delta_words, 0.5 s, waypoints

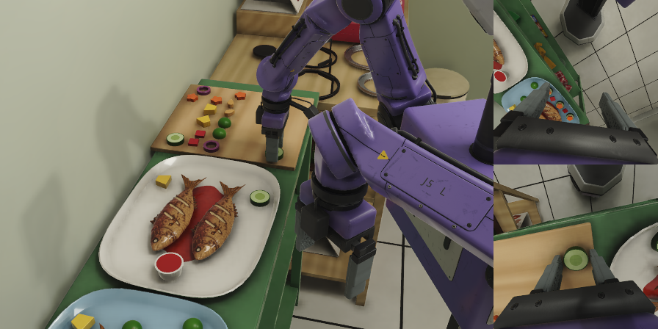R 67 813 1126, 0 100 0, -24 0 -97, 52. L 112 578 533, 0 100 0, 56 0 -83, 94. Base. Camera 844, 0 61 79, 100 0 0

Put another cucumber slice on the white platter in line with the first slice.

R down 4 tipaway 0 close 3 L right 0 B500500500
